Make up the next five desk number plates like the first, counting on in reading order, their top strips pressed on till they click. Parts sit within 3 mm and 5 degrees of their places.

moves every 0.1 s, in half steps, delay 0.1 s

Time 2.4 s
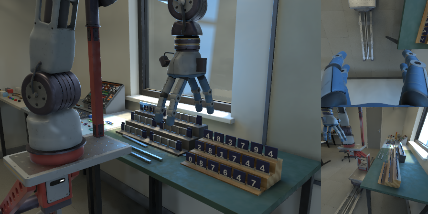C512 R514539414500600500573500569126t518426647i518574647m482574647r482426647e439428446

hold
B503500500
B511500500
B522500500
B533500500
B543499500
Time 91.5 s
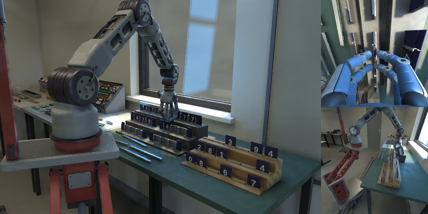C512 R513593605499600501574500567011t518486646i518513646m482513646r482487646e473465548

R555492405
R557498401
R558504399
R558504399
R558506399
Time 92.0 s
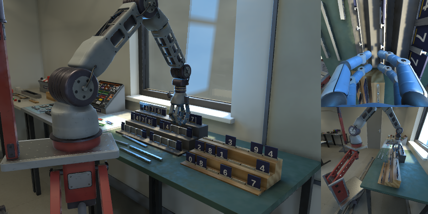C512 R525592582499600501574500567012t518486646i518514647m482514646r482486646e480460537

R558508399
R558508399
R558506399
R558508399
R557508401498498499500
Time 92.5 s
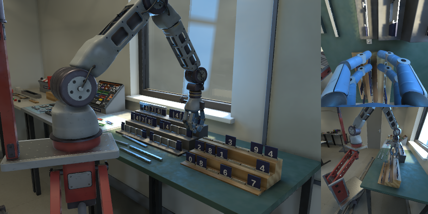C512 R540594556499600501574500567012t518486646i518514647m482514646r482486646e489458524

R557508401
R557508401
R560508400
R560508400
R558508399
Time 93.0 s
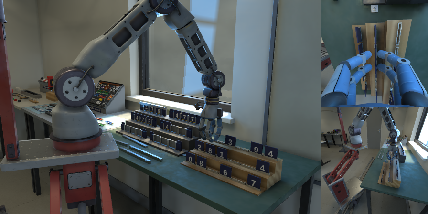C512 R555596531499600501573500568012t518486646i518514647m482514646r482486646e498460510

R556510398
R557514401499500497500
R557520401
R556526403
R556528403
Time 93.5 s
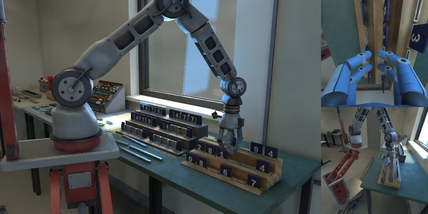C512 R569600505500600501573500568012t518486646i518514647m482514646r482486646e507465496

R556530403
R555532407
R548544419
R538556436
R521558461
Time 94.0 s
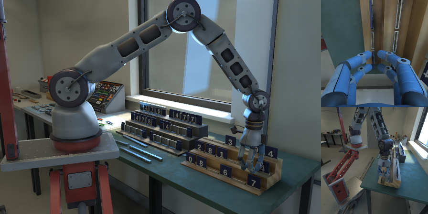C512 R582609482500600501573500568012t518486646i518514647m482514646r482486646e516476482

R508546486
R501526498
R500510500
Rm500502501
Ri500503501m500503501
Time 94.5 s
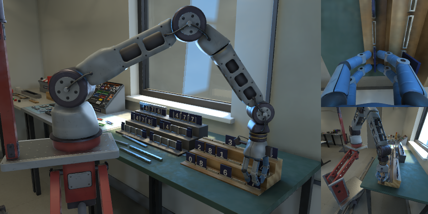C512 R584616478501600501573499568010t518486646i518512646m482512646r482486646e520483479

hold
Ri500504501m500504501
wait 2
Rt500502501i500498501m500499501r500503501
R501504503497500501500t500504501i500497501m500497501r500504501
R501506503t500504500i500496500m500496500r500505500
Rt500506500i500495500m500495500r500506500
R497508501t500506500i500495500m500495500r500506500
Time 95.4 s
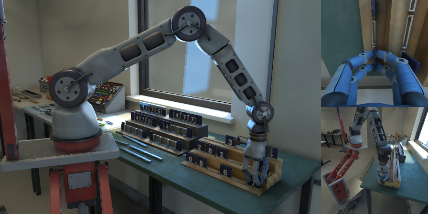C512 R584616478501600500573499568004t518490647i518510647m482510647r482490647e520483480

Rt500501500i500501500m500498500r500503500
R499502502t500504497i500494497m500494497r500507496
R499496502t500508495i500488494m500488494r500513493
R499472502t500512494i500484492m500484492r500517491
R497444505t500511495
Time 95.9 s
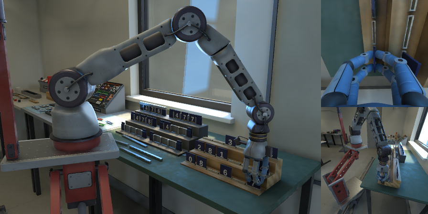C512 R584616478501600500573500568000t518492646i518508646m482508646r482492647e520483480

R488424521
R476422544
R461436570498500499500
R451456590497500498500
R445470600497500498500
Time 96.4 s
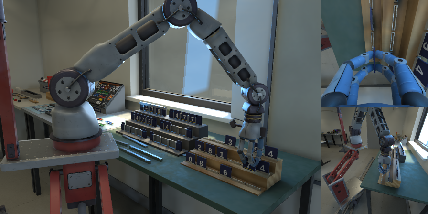C512 R579600486501600499573500568000t518493646i518507646m482507646r482493646e512470484

R444472602497500498500
R445472600
R445472600497500498500
R445474600
R444476602498500496500
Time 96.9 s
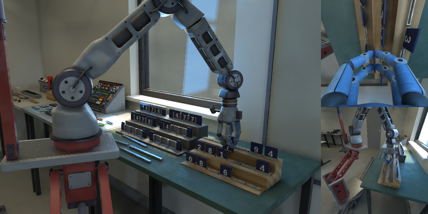C512 R566593512503600496573500568000t518493646i518507646m482507646r482493646e502460499

R444480602
R443486603497500498500
R444492602497500498500
R443494603
R444492602499500497500
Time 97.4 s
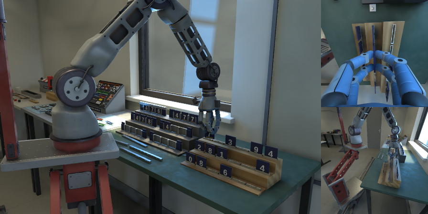C512 R550588541506600493573500568000t518493646i518507646m482507646r482493646e489455517

R443492603497500498500
R443492603497500498500
R445492604498500499500
R444492602499500497500
R444492602498500496500
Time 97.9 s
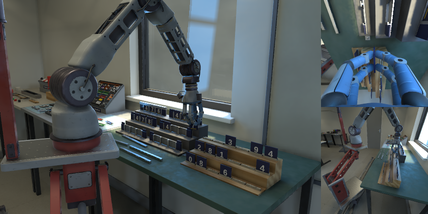C512 R537586565508599490574500568000t518493646i518507646m482507646r482493646e482456528

R441492602
R446494603497500498500
R446502598
R452512588499500497500
R468524558499500497500
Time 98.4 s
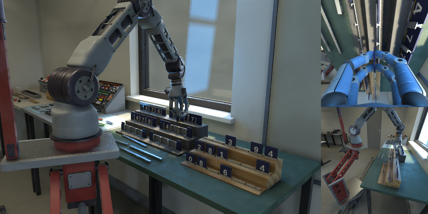C512 R523585591511599488574500568000t518493646i518507646m482507646r482493646e473460542

R486534527
R497526505
R500510500
R500502500
hold
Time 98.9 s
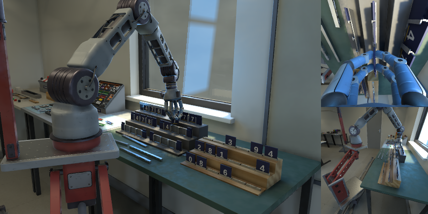C512 R519590598512598487574500568000t518493646i518507646m482507646r482493646e472465549

R500500500
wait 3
R499502502
R499506502499498502500
R499510502
R502508504
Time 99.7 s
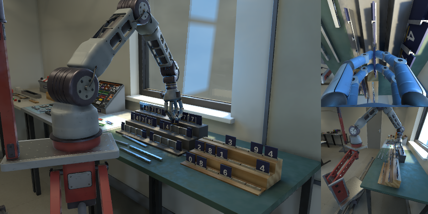C512 R519591599511598487573501568000t518493646i518507646m482507646r482493646e472466549

R503504507502500501500
R500502507503500502500
R497502505507500504500
R499504502513500510500
R503508495515502514500
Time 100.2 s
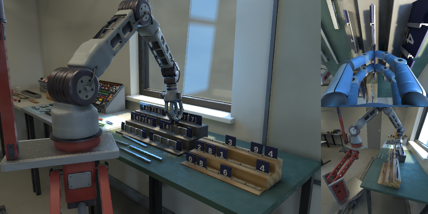C512 R519592600509599490573500569000t518493646i518507646m482507646r482493646e474466548

R504514493514502515500
R504522493513500513500
R503532495
R498540496
R497536501
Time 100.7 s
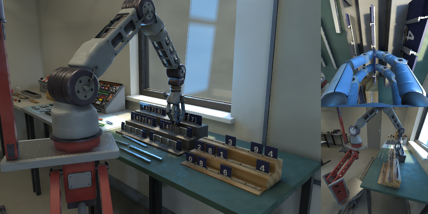C512 R520596598500600500573500568000t518493646i518507646m482507646r482493646e478468546

hold
hold
hold
Rt500508496i500489495m500489495r500512495
R499498502t500503499i500496499m500496499r500504499
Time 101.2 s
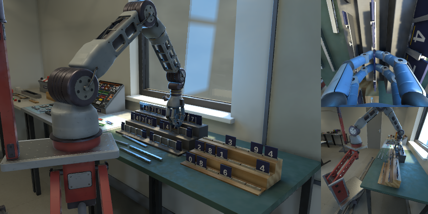C512 R520599598500600500573500568000t518492646i518507646m482507646r482493646e478468547

Rt500499500i500501500m500501500r500499500
hold
R499496502t500499499
R500490500i500501500m500501500r500499500
R504476493t500497500i500503500m500503500r500497500
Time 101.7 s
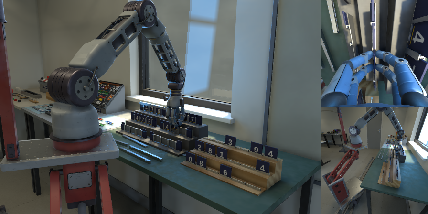C512 R520598599500600500573500568003t518490646i518509646m482509646r482491647e478468547

R515466483t500496500i500504499m500505499r500496499
R537468457i500503500m500503500r500496500
R559480433t500498500m500503500
R573488418i500502501
R575490414m500501501
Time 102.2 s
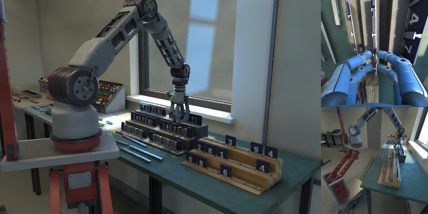C512 R527592591500600500573500568011t518486646i518513646m482513646r482486646e480464540

R576492412
R577492411
R577492413
R577492413
R577492413
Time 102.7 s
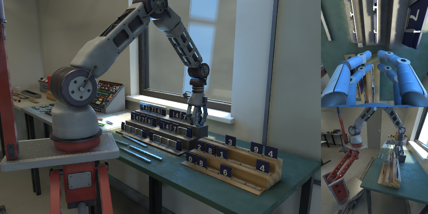C512 R546590568500600500573500568012t518486646i518514646m482514647r482486646e490462528

R576494412
R576492412
R576494412
R576496412
R577498413
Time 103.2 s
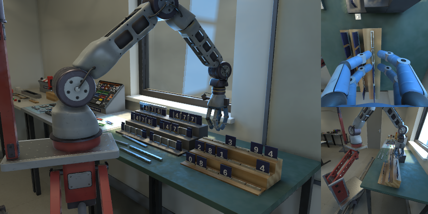C512 R567588543500600500573500568012t518486646i518514646m482514647r482486646e501465513

R577498413
R576500412
R576500412
R575504414
R568520424
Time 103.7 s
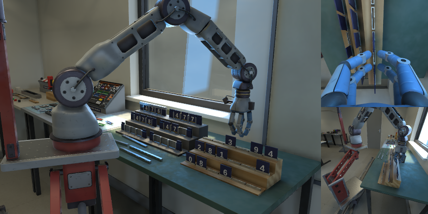C512 R584587523500600500573500568012t518486646i518514646m482514647r482486646e509470503

R554536437
R532546463
R513542487
R502528501
hold
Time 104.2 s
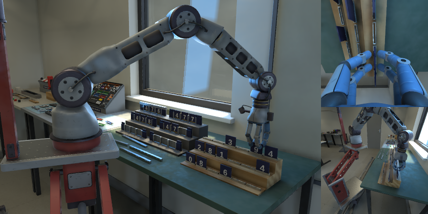C512 R595595510499600500573500568012t518486646i518514646m482514647r482486646e518481497

hold
hold
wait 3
Rt500503500i500497500m500496500r500503500
R501498498t500504500i500495500m500494500r500505500
Rt500504500
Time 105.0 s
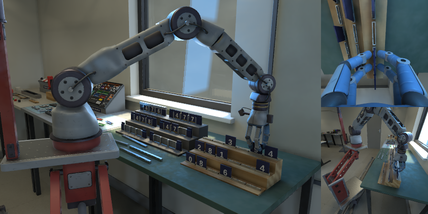C512 R595597510500600500573500568009t518488646i518513647m482513647r482487647e518481497

R501500498t500504500i500495500m500494499r500505500
Rt500504500i500495500m500494499r500505500
Rt500502500i500495500m500499500r500501500
R498498499t500503498i500495497m500494497r500506497
R498492499t500507496i500489494m500488494r500512494
R500472500t500511494i500484491m500483491r500517491
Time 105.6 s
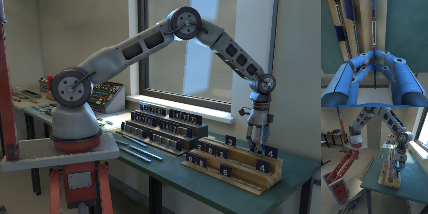C512 R595596510500600500573500568001t518491646i518508647m482508647r482491647e518481497

R499448502
R491426511t500510496i500485493
R478422524502502501500
R460442548503500502500
R440472569502500504500
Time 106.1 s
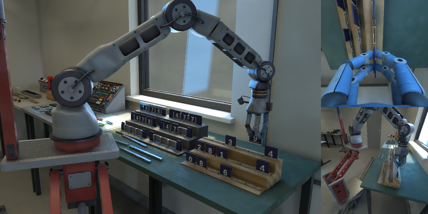C512 R594583512500600500574500568000t518492646i518507646m482507646r482492646e513473497

R430492582502500504500
R427496582504500505500
R428496581505500503500
R427498582504500505500
R430500582504500505500
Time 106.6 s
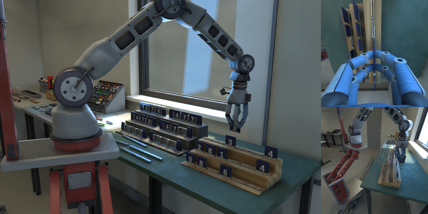C512 R575579533497600504573500568000t518492646i518507646m482507646r482492646e502463507

R430506582504500505500
R428506581505500503500
R428508581504500505500
R428508581506500506500
R430508582
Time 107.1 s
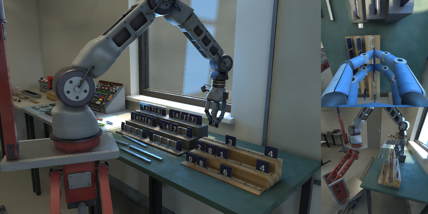C512 R559580553494600507573500568000t518492646i518507646m482507646r482492646e495460515

R430508582505500503500
R427510582504500505500
R428508581506500506500
R429510579
R435516573504500505500
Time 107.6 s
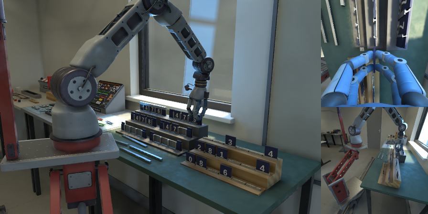C512 R539582576490599511573500568000t518492646i518507646m482507646r482492646e487459527

R444526567
R465534542503500502500
R484536519
R497524501
hold
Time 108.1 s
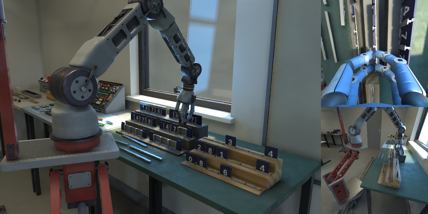C512 R529590587489599513573500568000t518492646i518507646m482507646r482492646e485463534

hold
hold
R500500500
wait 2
R500506500502500501500
R502512501501500503500
R502514501501500503500
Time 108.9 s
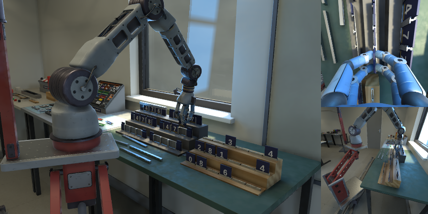C512 R529590587488598513573500568000t518492646i518507646m482507646r482492646e486463534

R502512501
R502508501
R505504503
R507502500498500496500
R507502497494500494500
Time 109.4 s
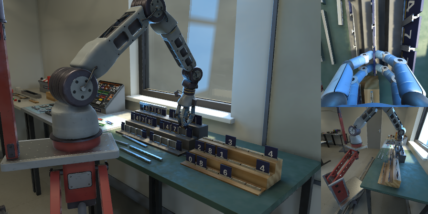C512 R530593588487598514573500568000t518492646i518507646m482507646r482492646e487465535

R500504500490500489500
R495508504485500486500t500510495m500485493r500515493
R492514505485500486500
R494520506487500487500
R496522502
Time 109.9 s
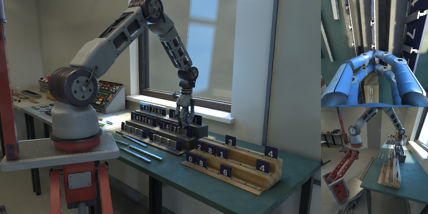C512 R530595588496600504573500568000t518493646i518507646m482507646r482492646e485465538

R496522502
R498514499
hold
hold
hold
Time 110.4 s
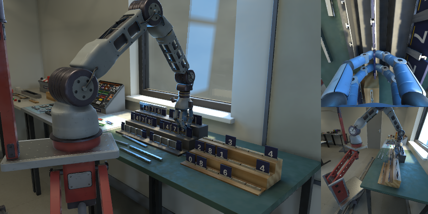C512 R529599588499600501573500568000t518493646i518507646m482507646r482492646e484467541

Rt500505498i500492497m500492497r500508497
R500498500t500501500i500499500m500499500r500501500
Rt500499500i500501500m500501500r500499500
hold
R500496500t500499499i500500499m500500499r500499499
R500490500i500501499m500501499
R503476495t500496500i500504500m500504500r500496500
